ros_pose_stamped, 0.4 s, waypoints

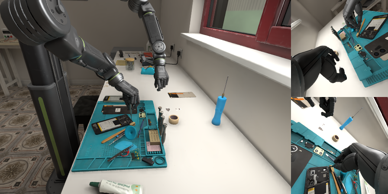R 308 -212 834, 2 -7 -100, 98 -21 3, 1, tips 12 30 105, 19 40 105, 5 47 106, -8 35 52, -18 33 47. L 434 -70 846, -6 0 -100, -13 99 1, 14, tips 14 -21 91, 14 -59 92, 5 -37 63, -8 -33 55, -18 -33 50. Base. Camera 324 -808 1180, 6 89 -45, 100 -6 2
right_pose: {position: {x: 0.3076, y: -0.2123, z: 0.8337}, orientation: {x: 0.776, y: 0.629, z: -0.017, w: 0.035}}
right_gripper: {position: 0.0009}
right_thumb: {thumb_x: 0.0123, thumb_y: 0.0299, thumb_z: 0.1046}
right_index: {index_x: 0.0190, index_y: 0.0395, index_z: 0.1047}
right_middle: {middle_x: 0.0053, middle_y: 0.0473, middle_z: 0.1058}
right_ring: {ring_x: -0.0083, ring_y: 0.0347, ring_z: 0.0516}
right_little: {little_x: -0.0183, little_y: 0.0333, little_z: 0.0466}
left_pose: {position: {x: 0.4340, y: -0.0701, z: 0.8455}, orientation: {x: 0.063, y: -0.998, z: -0.001, w: 0.029}}
left_gripper: {position: 0.0144}
left_thumb: {thumb_x: 0.0140, thumb_y: -0.0206, thumb_z: 0.0906}
left_index: {index_x: 0.0142, index_y: -0.0585, index_z: 0.0918}
left_middle: {middle_x: 0.0054, middle_y: -0.0367, middle_z: 0.0625}
left_ring: {ring_x: -0.0080, ring_y: -0.0334, ring_z: 0.0554}
left_little: {little_x: -0.0181, little_y: -0.0328, little_z: 0.0497}
base: {forward: 0.0000, left: 0.0000, turn_left: 0.000}

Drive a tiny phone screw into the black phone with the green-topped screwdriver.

right_pose: {position: {x: 0.3047, y: -0.2129, z: 0.8329}, orientation: {x: 0.579, y: 0.815, z: -0.007, w: 0.038}}
right_gripper: {position: 0.0000}
right_thumb: {thumb_x: 0.0133, thumb_y: 0.0339, thumb_z: 0.1036}
right_index: {index_x: 0.0189, index_y: 0.0391, index_z: 0.1047}
right_middle: {middle_x: 0.0056, middle_y: 0.0442, middle_z: 0.1049}
right_ring: {ring_x: -0.0083, ring_y: 0.0348, ring_z: 0.0516}
right_little: {little_x: -0.0181, little_y: 0.0333, little_z: 0.0465}
left_pose: {position: {x: 0.4341, y: -0.0703, z: 0.8454}, orientation: {x: 0.064, y: -0.998, z: -0.001, w: 0.029}}
left_gripper: {position: 0.0142}
left_thumb: {thumb_x: 0.0140, thumb_y: -0.0204, thumb_z: 0.0906}
left_index: {index_x: 0.0136, index_y: -0.0579, index_z: 0.0920}
left_middle: {middle_x: 0.0054, middle_y: -0.0367, middle_z: 0.0626}
left_ring: {ring_x: -0.0081, ring_y: -0.0335, ring_z: 0.0549}
left_little: {little_x: -0.0178, little_y: -0.0323, little_z: 0.0499}
base: {forward: 0.0000, left: -0.0001, turn_left: 0.000}
